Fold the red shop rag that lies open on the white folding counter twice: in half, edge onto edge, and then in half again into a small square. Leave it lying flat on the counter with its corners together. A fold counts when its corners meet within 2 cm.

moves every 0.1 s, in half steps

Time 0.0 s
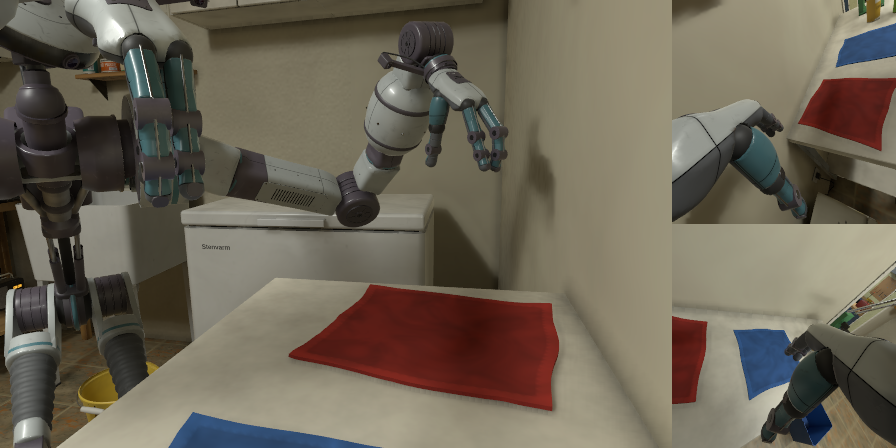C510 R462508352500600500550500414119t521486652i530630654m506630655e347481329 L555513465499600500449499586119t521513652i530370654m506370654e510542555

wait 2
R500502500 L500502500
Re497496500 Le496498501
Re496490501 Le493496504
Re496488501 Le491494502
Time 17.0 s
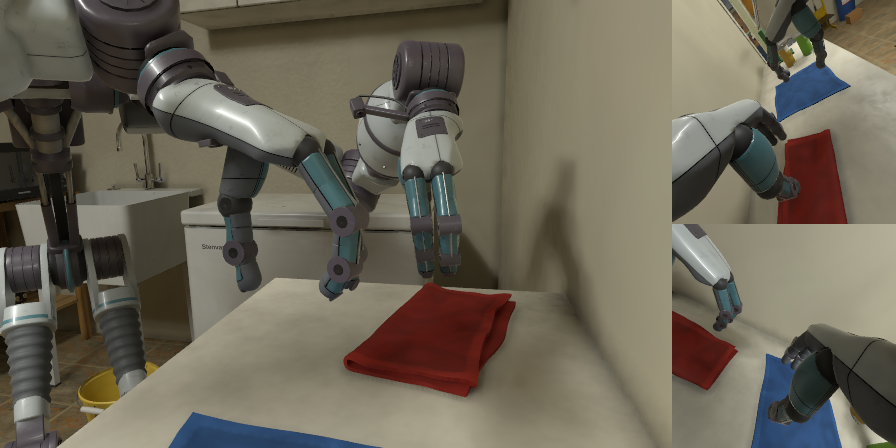C510 R489528345510599494587488452074t521511653i530605655m506605655e349471334 L526536385505600497511503599074t521489653i530395655m506394654e511526515

R464486473504500504500 L480518458506534503500
R467486476 L482518460506534503500
R470488476501500504500 L483518464507532502500
R471488478501500504500 L484514465507528502500
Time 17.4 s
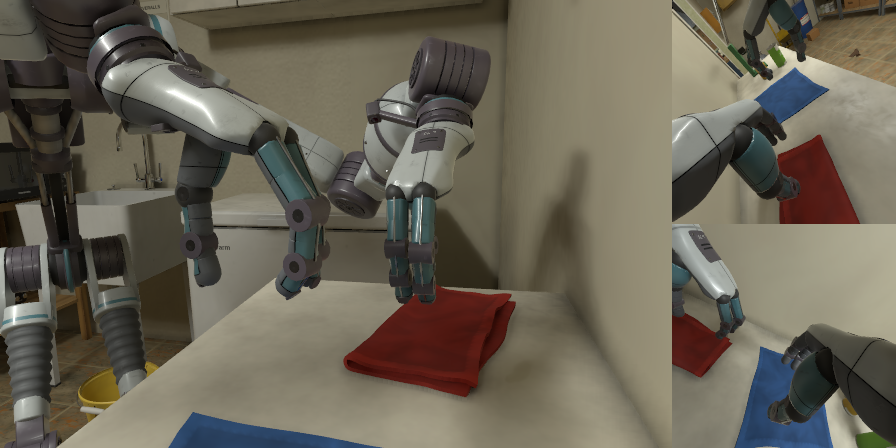C510 R482525339508600495587491451074t521511653i530605655m506605655e342469332 L522540377503600501536498593074t521489653i530395655m506394654e512527502

R474488481 L486512470504526502500
R478492485501500501500 L487510474504522502500
R488496492 L492506486503512500500
R497498497501500501500
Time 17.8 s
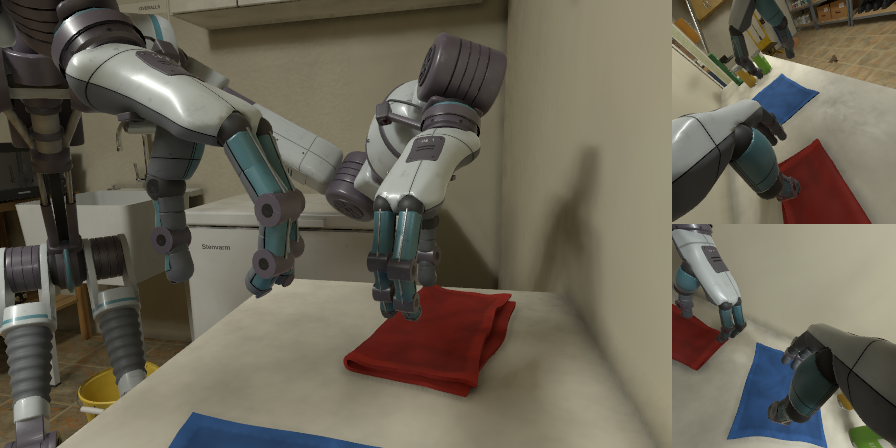C510 R478524337507600496587492451074t521511653i530605655m506605655e338468331 L520541372502600503547496588074t521489653i530395655m506394654e511527493

hold
L501500501
hold
R499500499
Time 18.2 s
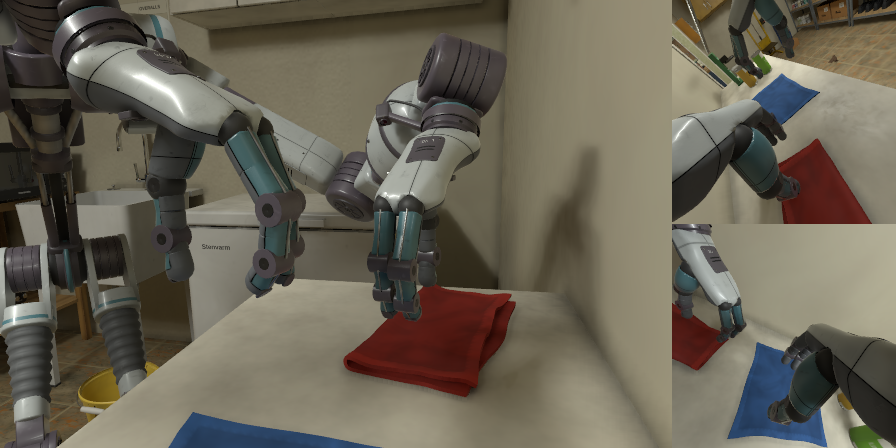C510 R478524337506600496587493451074t521511653i530605655m506605655e338467331 L520541372502600503547496588074t521489653i530395655m506394654e511527493

hold
L501502499
R500502500
hold
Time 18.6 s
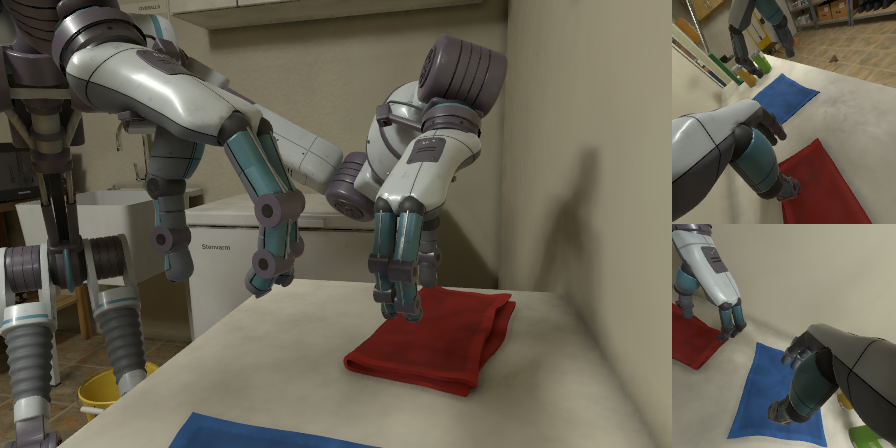C510 R478524337506600496587493451074t521511653i530605655m506605655e338467331 L520542372502600503547496588074t521489653i530395655m506394654e511527492

hold
hold
L501530501
L501560501
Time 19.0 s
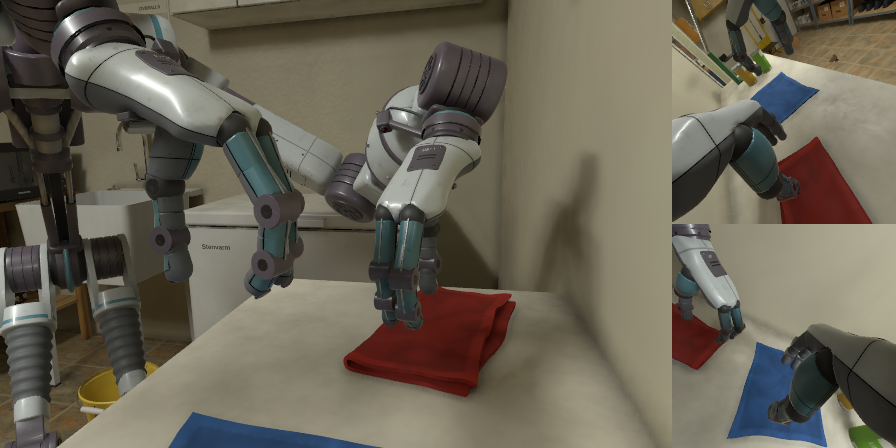C510 R478524337506600496587493451074t521511653i530605655m506605655e338467331 L520546372502600503547496588074t521489653i530395655m506394654e511528493

L500570503
L501558501
L500544500
L500532500
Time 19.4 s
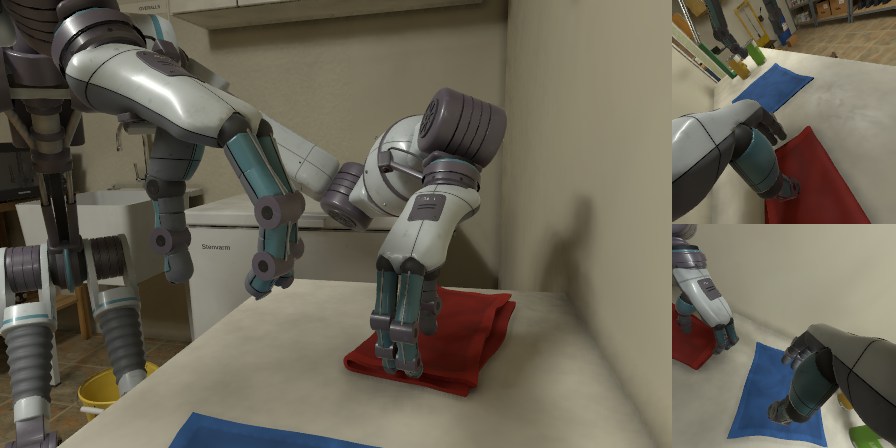C510 R478524337506600496587493451074t521511653i530605655m506605655e338468331 L520557372502600503547496588074t521489653i530395655m506394654e508532495

L500524500
L500518500
L500510500
hold
Lt501500500
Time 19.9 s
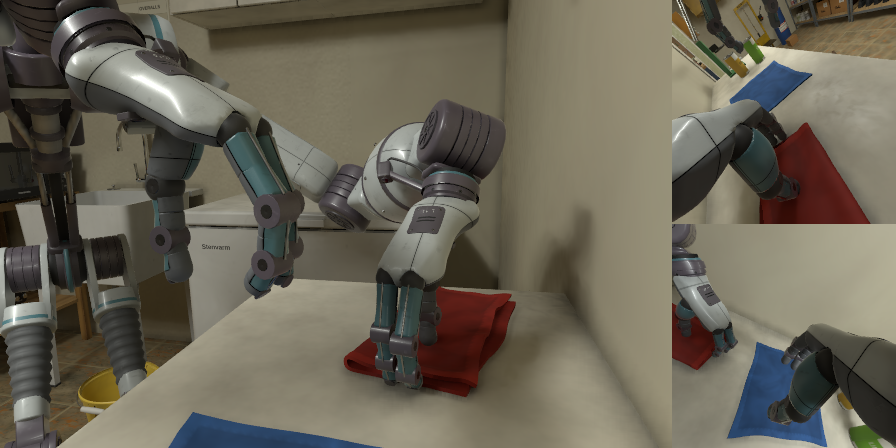C510 R478524337506600496587493451074t521511653i530605655m506605655e338467331 L520560372502600503547496588074t521489653i530395655m506394654e507533496

hold
Lt501498500i500502500m500502500
Lt501495500m500501500
Lt501487500i500507500m500503500
Lt501479498i500512499m500506499
Lt502475497i500516499m500509499
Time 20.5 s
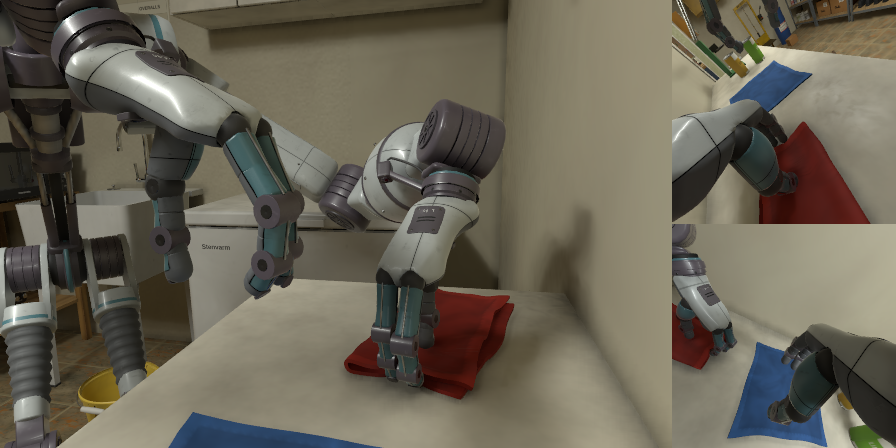C510 R478524337506600496587493451074t521511653i530605655m506605655e338468331 L520560373502600503547496588053t521476652i530404654m506399654e508533496

Lt503466492i500523496m500514498
Lt503470492i500522496m500515498
Lt502477493i500518496m500514498
L500498500t501485495i500514496m500512498
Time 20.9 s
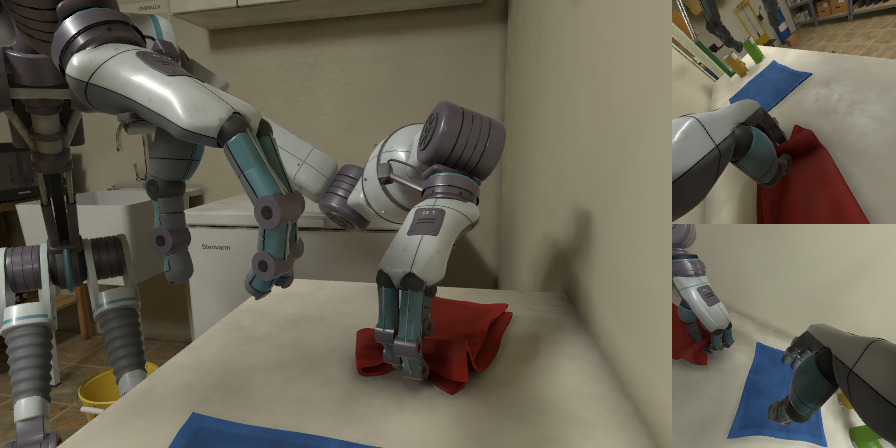C510 R478524337506600496587493451074t521511653i530605655m506605655e338468331 L520560373502600503547496588011t524450647i530422652m506416652e507534496

L501482504499502501500t501484495i499515496m500510499
L505464509t501483494i499516495m500508499
L509452516496500501500t501482493i500518495m500507499
L513450526494500503500t502481492i500520494m500508498
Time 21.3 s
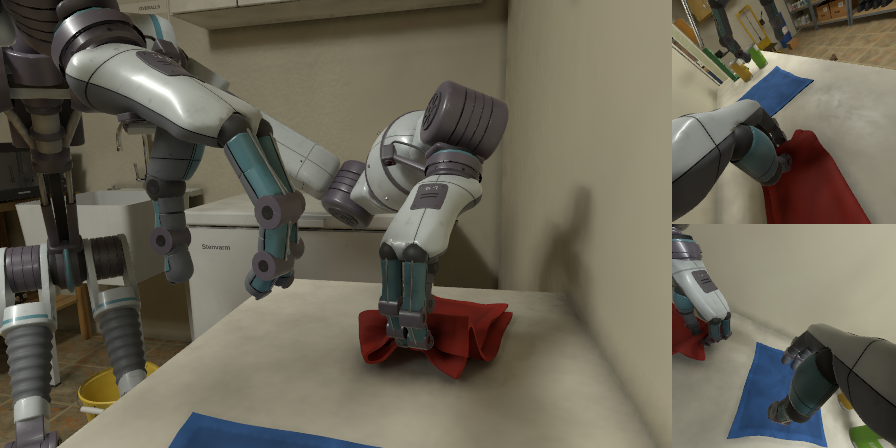C510 R478524336506600497587493451074t521511653i530605655m506605655e338467331 L522553375501600501547499588006t524449648i530422653m506423652e509531498

L521456540490500507500t502480492i500521494m500508498
L529468552487500509500t502479491i499521493m500508498
L534486561486500508500t502478491i500522492m501508498
L533498559487500507500t502477490m501509497
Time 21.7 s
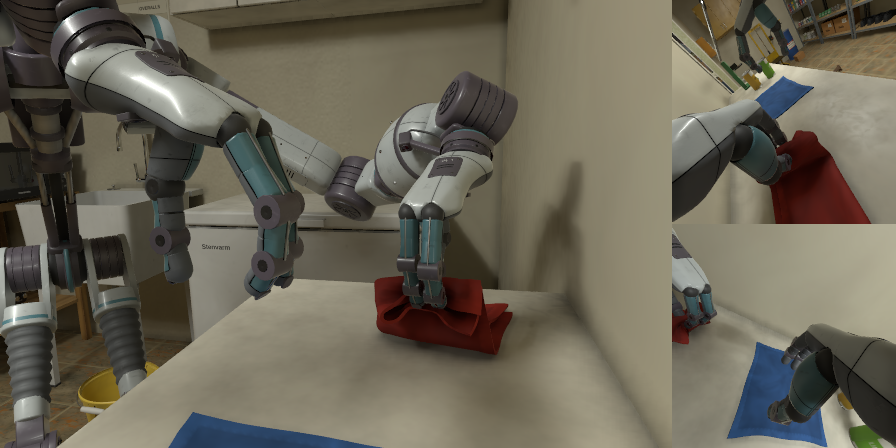C510 R478524337506600497587493451074t521511653i530605655m506605655e338468331 L528547386496600491547510588005t524449649i530423654m506425653e510530509

L518502538i500523492
Lt501476490
R500500497 L500502497
Li498524491m500509497
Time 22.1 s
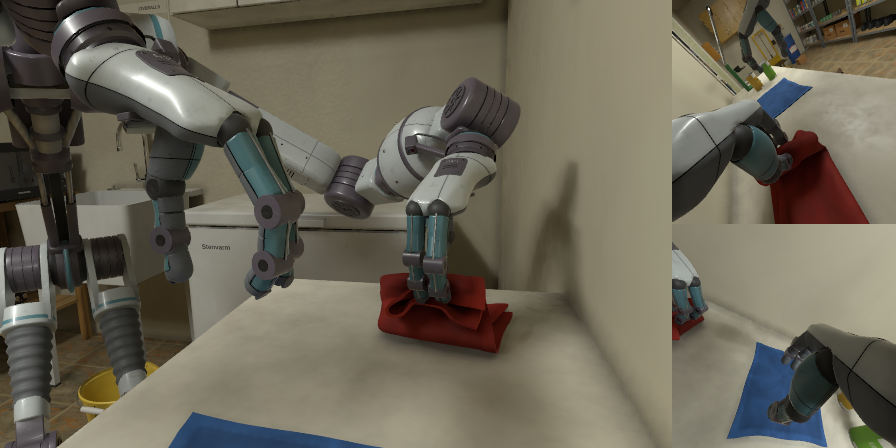C510 R478524336506600497587493451074t521511653i530605655m506605655e338467331 L529547389495599489547512587004t525449650i531423655m506426653e509530515

R500500500 L500500500t501475489
Li498525490m500510496
Lt502474488
Lt502474488i500526490
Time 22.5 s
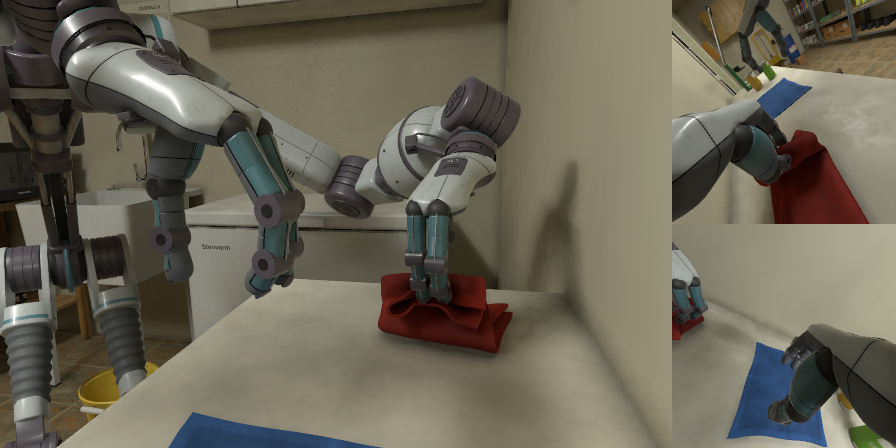C510 R478524337506600496587493451074t521511653i530605655m506605655e338467331 L529547389495599489547512587004t523449650i528423655m505426653e509530515

hold
hold
L499500501499500501500m501510496
Lt501473488
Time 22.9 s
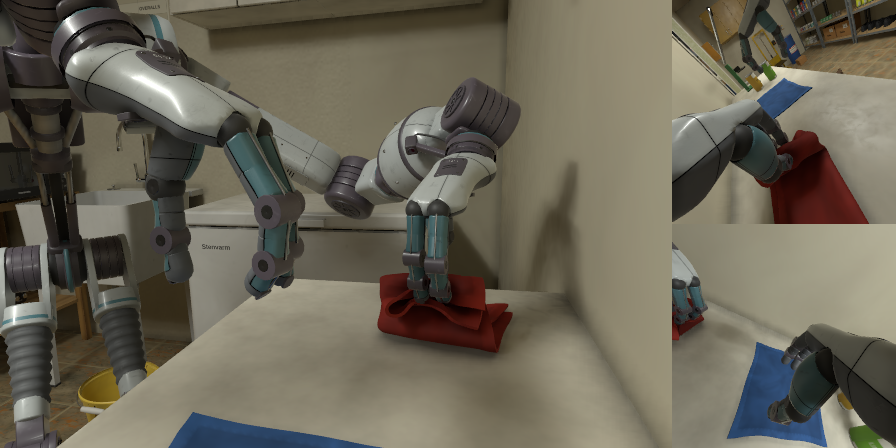C510 R478524337506600496587493451074t521511653i530605655m506605655e338467331 L529547389494599489547512587003t525449650i531423655m505427653e509530515

hold
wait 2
L518502511499500501500i498526489m501510496
L532508520496500504500t501473487
L532514525494500503500
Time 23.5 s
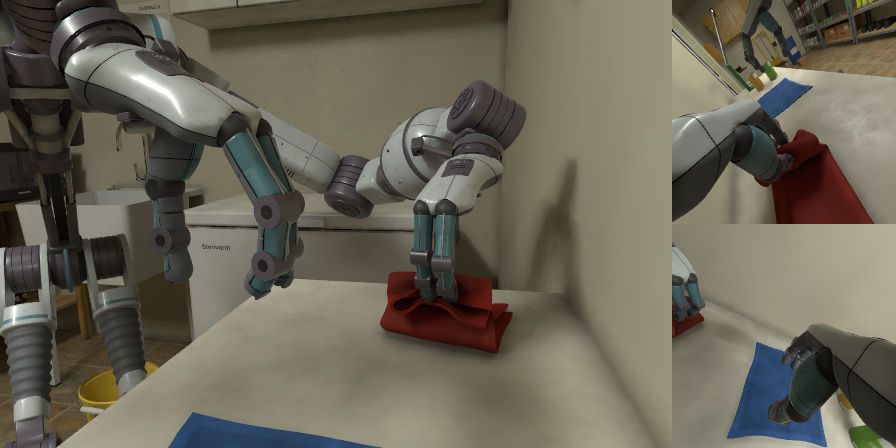C510 R478524336506600496587493451074t521511653i530605655m506605655e338467331 L532548391493599487547514587003t525449650i531423655m506427653e509530516

L523522522496500501500i498527489
L515524519
L506528516499500501500
L502518509
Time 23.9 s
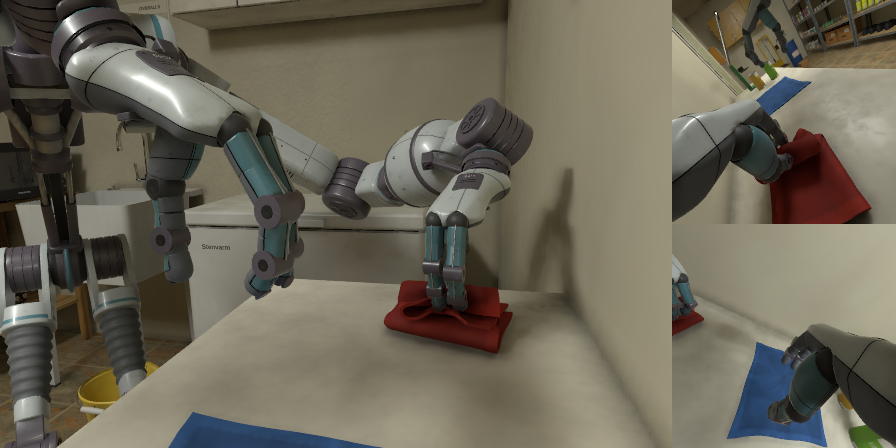C510 R478524337506600496587493451074t521511653i530605655m506605655e338467331 L536553395492599485547517587003t525449650i530423655m506427653e507531520

hold
hold
L500500500
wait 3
L501500499
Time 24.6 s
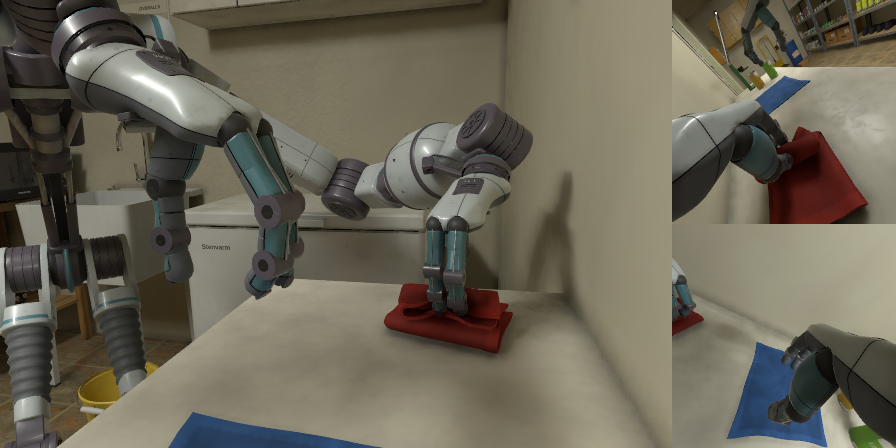C510 R478524337506600496587493451074t521511653i530605655m506605655e338467331 L536554395492599485547517587003t525449650i530423655m506427653e507532521

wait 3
Lt501477490i499523491m500507496
Lt498497498i499507496m500496499
Lt497521502i499489499m500483501
Lt497529503i499483500m500482501
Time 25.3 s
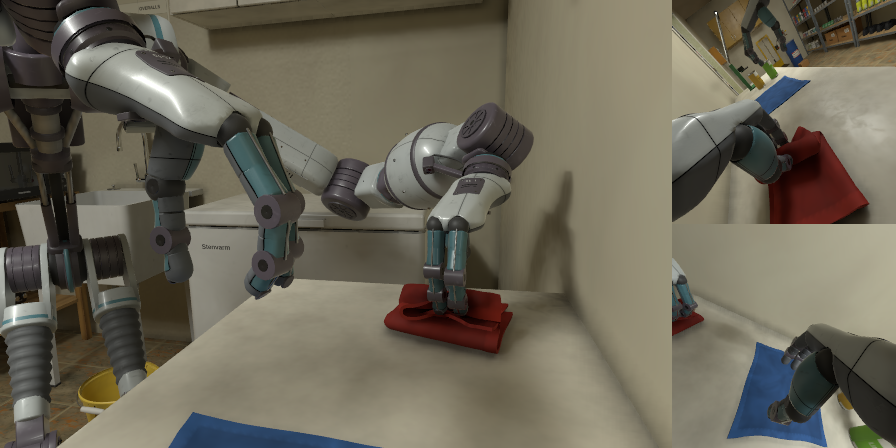C510 R478524337506600496587493451074t521511653i530605655m506605655e338467331 L536554395492599485547517587006t524450650i530422655m506424653e507532520

Lt497531502i500482500m500481501
Lt499516501i500490500m500491500
Lt500504500i500498500m500497500
hold
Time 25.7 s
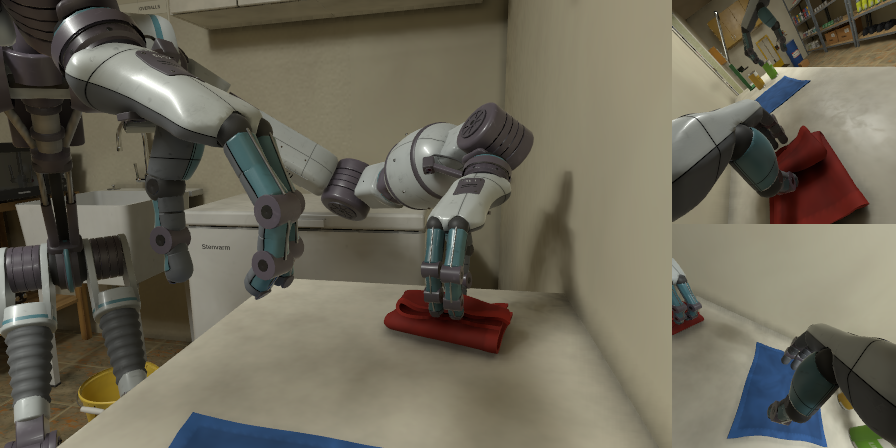C510 R478524337506600496587493451074t521511653i530605655m506605655e338467331 L536554395492599485547517587056t521480653i530404654m506404654e507532520

L500500500506500497500m500501500
L500500500514500492500i500501500
L500498500523500487500
L501496501527500486500
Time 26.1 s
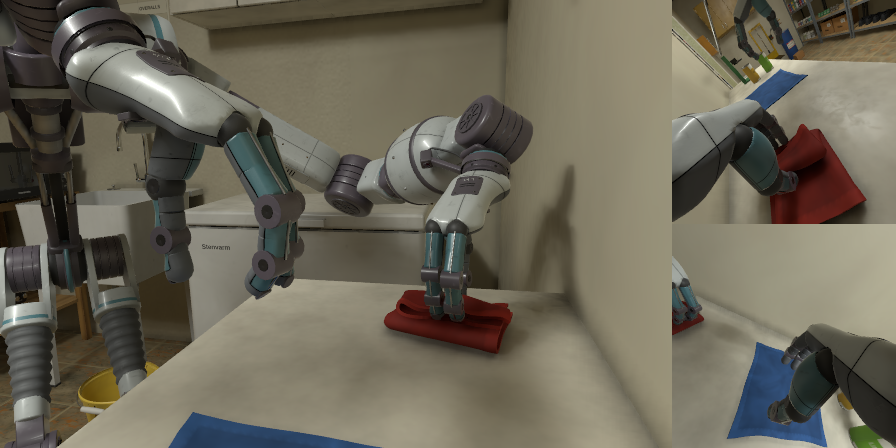C510 R478524337506600496587493451074t521511653i530605655m506605655e338467331 L536554396497600494547506588053t521479653i530406655m506405654e510528518

L501494504527500486500
L505494509526500487500
L508492514523500487500
L512490519522500488500
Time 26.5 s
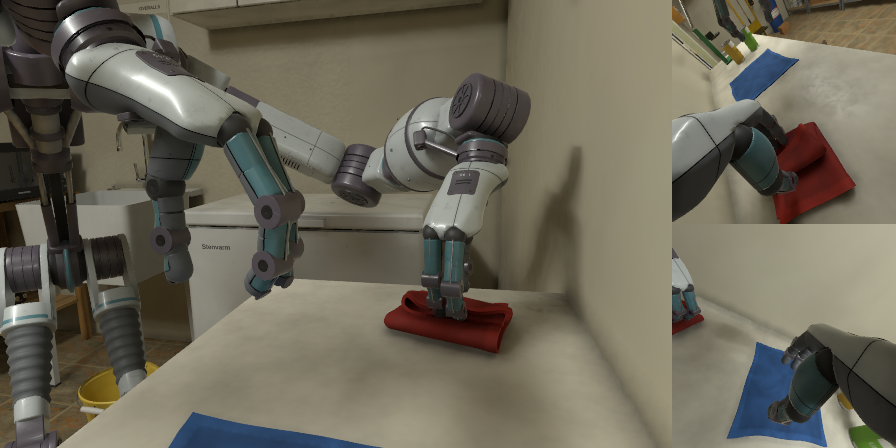C510 R478524336506600496587493451074t521511653i530605655m506605655e338467331 L538552399508599514547484587053t521479653i530406655m506405654e514523513

L513490523519500491500
L516492526514500492500
L516494526512500495500
L517494528509500495500
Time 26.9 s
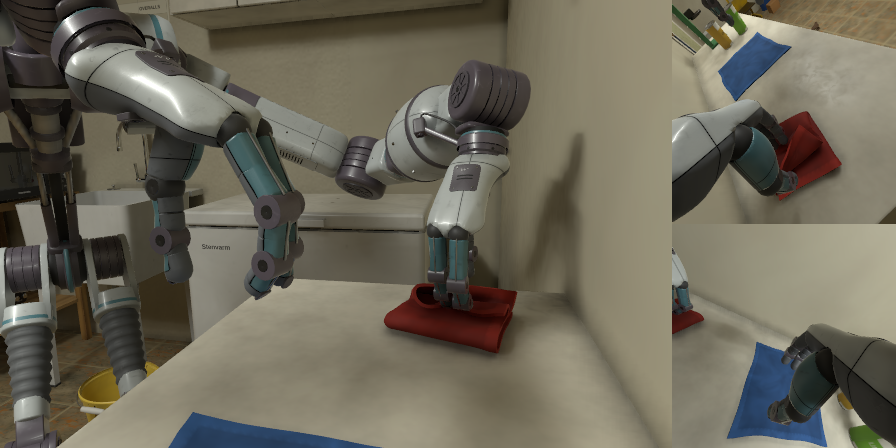C510 R478524336506600496587493451074t521511653i530605655m506605655e338467331 L541550404514596525546471584053t521479653i530406655m506405654e516518513

L519496529509500495500
L518498532507500496500
L521498532
L523498533
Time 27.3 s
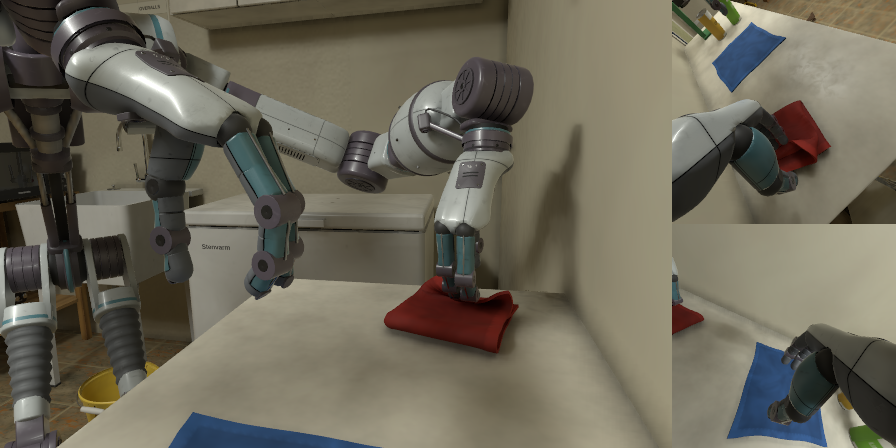C510 R478524336506600497587493451074t521511653i530605655m506605655e338468331 L546550411516594529545466583053t521479653i530406655m506405654e517515517

L524498535
L524498535
L523490531497500503500
L516476523493500504500
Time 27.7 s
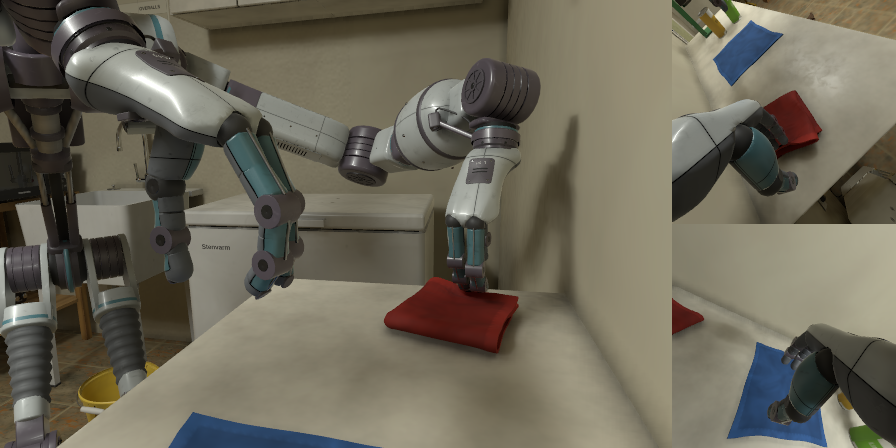C510 R478524337506600497587493451074t521511653i530605655m506605655e338468331 L551549418516595528545468583053t521479653i530406655m506405654e517513523

L512458519488500505500
L508446517487500507500
L508442517486494508500t500504500i500496500m500496500
L509444519486488508500t500507500i500493500m500493500
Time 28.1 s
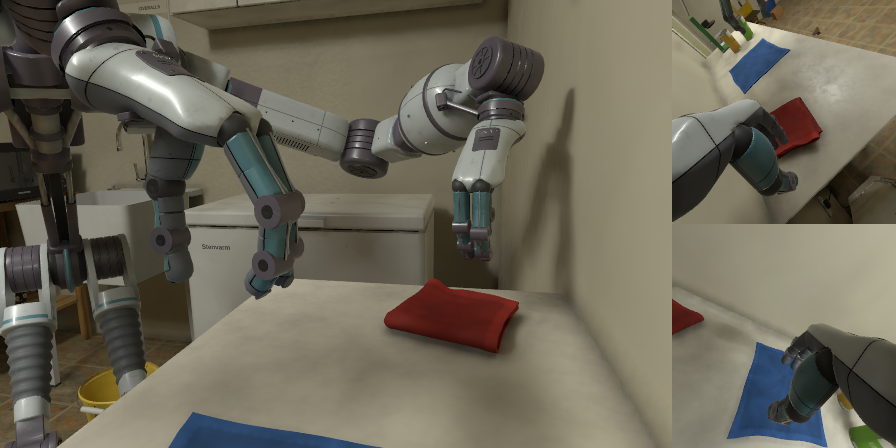C510 R478524337506600497587493451074t521511653i530605655m506605655e338467331 L552540421512597521546476586053t521479653i530406655m506405654e517508529

L510452523486480508500t500510500i500490500m500490500
L512454525484472506500t500511500i500489500m500489500
L510458523483468505500t500511500i500489500m500490500
L509460522484466504500i500493500
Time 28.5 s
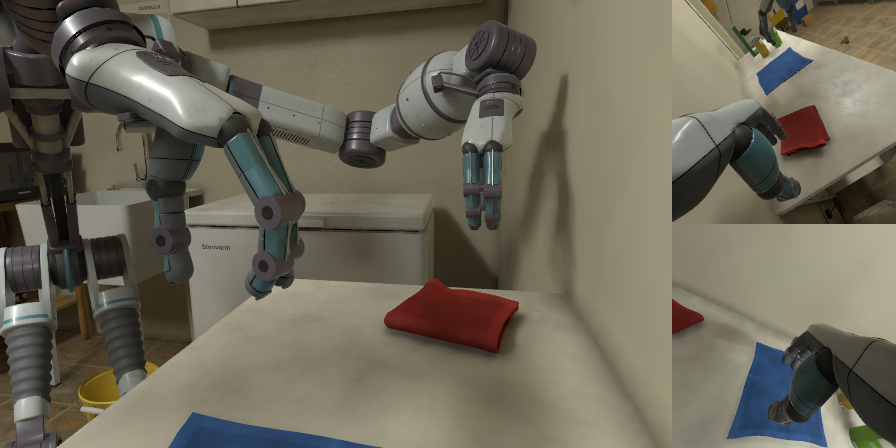C510 R478524337506600497587493451074t521511653i530605655m506605655e338468331 L555528426504600509528491596080t521492653i530392655m506392654e516503541

L508464520486468505500
L508470517487472504500
L505480512491482502500
L503490506496492501500
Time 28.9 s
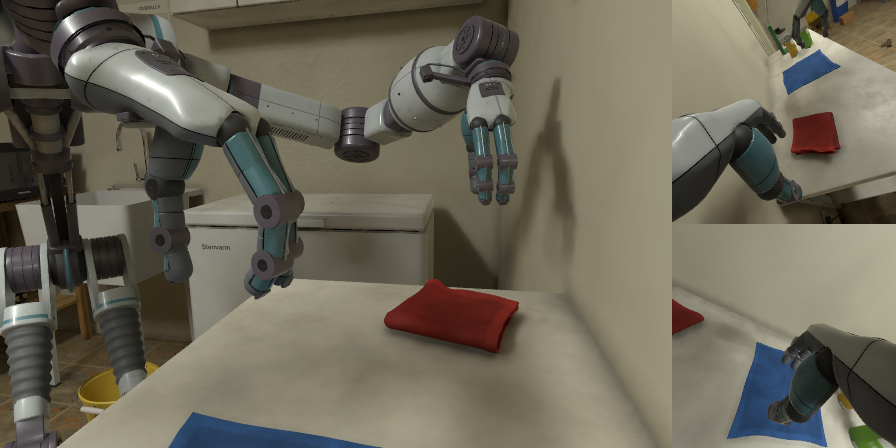C510 R478524337506600497587493451074t521511653i530605655m506605655e338468331 L556522430500600500508500600086t521496653i530389655m506389654e513501550

hold
hold
hold
hold
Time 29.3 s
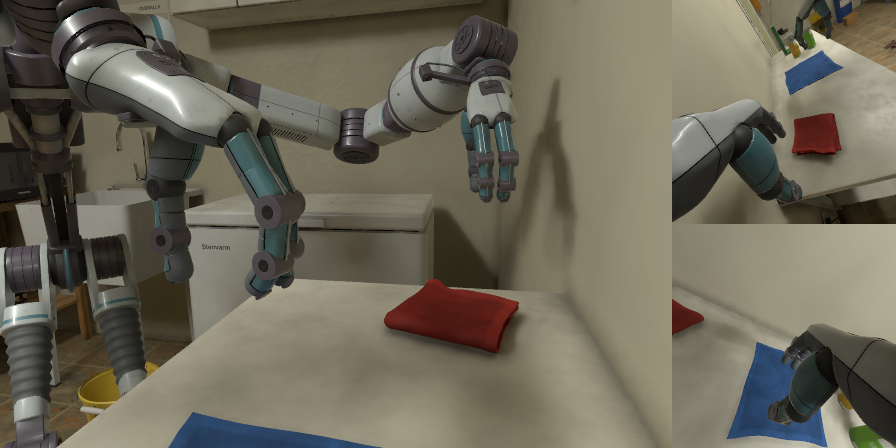C510 R478524337506600497587493451074t521511653i530605655m506605655e338468331 L556521430500600499507501600086t521496653i530389655m506389654e512501550

hold
hold
hold
hold
